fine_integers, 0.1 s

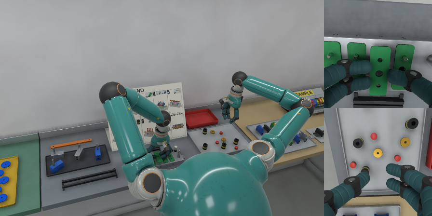R 434 -335 156, 0 0 -100, 100 1 0, 22, tips 0 -20 145, 12 19 146, -12 19 147. L 384 67 40, 1 2 -100, -1 100 2, 18, tips 0 19 130, 12 -16 130, -12 -16 130. Base. Camera -485 438 982, 76 -32 -57, -35 -94 7
43442,-33496,15622,-22041,-22374,-18,2187,0,-1998,14499,1151,1902,14639,-1152,1896,14666,38363,6742,4036,-93,31310,267,1790,0,1931,12974,1152,-1575,12998,-1151,-1564,13027,0,0,0

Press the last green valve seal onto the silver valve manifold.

43444,-33497,15623,-22042,-22373,-20,2247,0,-2070,14524,1151,1954,14660,-1152,1867,14676,38369,6765,3436,-79,31302,279,321,0,1531,12674,1151,-1375,12998,-1151,-1333,12939,-22,-22,0
